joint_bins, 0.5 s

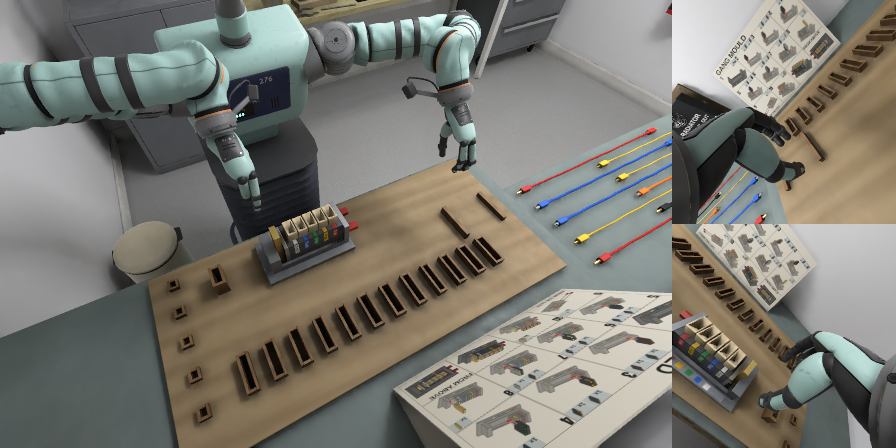R joints 126 69 -81 129 -127 100 -121, 449 -107 206, 0 0 -100, 100 0 0, 35, tips 13 6 105, 13 72 105, 6 37 62. L joints 66 88 -30 121 105 -97 81, 509 300 166, -1 0 -100, -100 0 1, 35, tips 12 -16 104, 18 -63 106, 4 -64 106. Torso joints 169. Camera 864 -145 646, -53 26 -81, 45 89 -1

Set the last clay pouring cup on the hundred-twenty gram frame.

done
